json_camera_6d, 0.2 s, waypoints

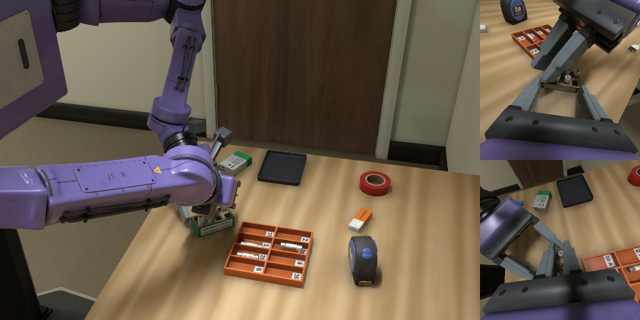R -30 70 1046, 24 22 95, 95 16 -28, 17. L -64 92 1068, 38 86 -33, -90 25 -36, 72. Camera 1486, -1 -83 -55
{"right": {"position": [-0.030, 0.070, 1.046], "rotation": [0.216, -0.962, 0.166, 0.947, 0.165, -0.277], "gripper": 0.017}, "left": {"position": [-0.064, 0.092, 1.068], "rotation": [0.228, -0.434, -0.872, -0.897, 0.254, -0.361], "gripper": 0.072}}

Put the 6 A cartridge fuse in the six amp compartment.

{"right": {"position": [-0.030, 0.070, 1.046], "rotation": [0.216, -0.962, 0.166, 0.947, 0.165, -0.277], "gripper": 0.000}, "left": {"position": [-0.064, 0.092, 1.068], "rotation": [0.228, -0.433, -0.872, -0.897, 0.255, -0.361], "gripper": 0.062}}
